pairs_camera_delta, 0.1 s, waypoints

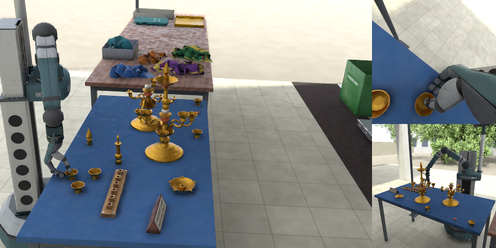R -489 194 1665, 56 78 29, -82 48 32, 21, tips 15 29 124, 21 65 125, 4 65 125. Base. Camera 931, 4 -91 -42

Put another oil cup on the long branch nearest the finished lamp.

position x=+0 y=+0 z=+1 rotation rx=+0.1 ry=-0.3 rz=-0.3 grip=-9 thumb thumb_x=+0 thumb_y=+4 thumb_z=+0 index index_x=+0 index_y=-4 index_z=+0 middle middle_x=+0 middle_y=-5 middle_z=+0 | base forward=+0 left=+0 turn_left=+0.0
